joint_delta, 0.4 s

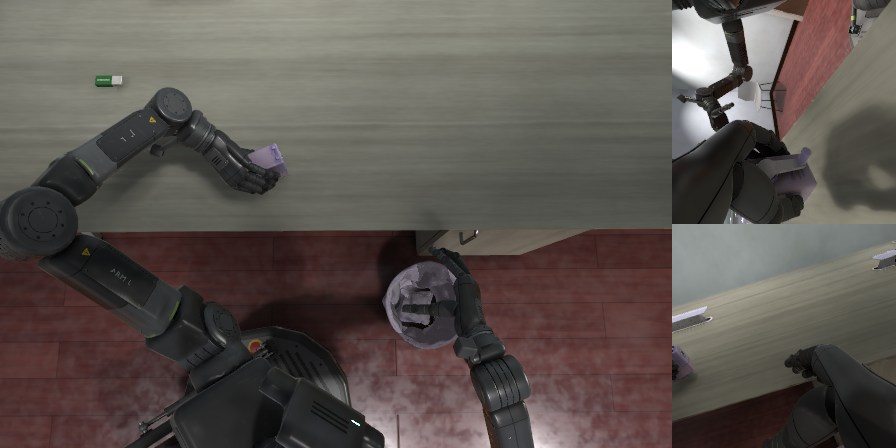R joints 96 22 -51 107 -99 65 -115, 501 102 890, -38 67 -64, 86 51 1, 96, tips 15 -12 123, 21 106 124, 4 106 125, -13 106 122, -28 102 104. L joints 46 137 -59 108 9 71 10, 363 465 819, 65 -16 -75, 19 98 -4, 40, tips 15 -18 124, 21 -73 126, 4 -74 125, -12 -74 122, -28 -82 110. Torso joints 64. Camera 328 126 1782, 11 16 -98, 84 -54 0

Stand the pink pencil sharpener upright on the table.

Rt500500500i500500500m500500500r500500500l499503498 L509490423494514433495485t502467490i500518495m499509497r501505499
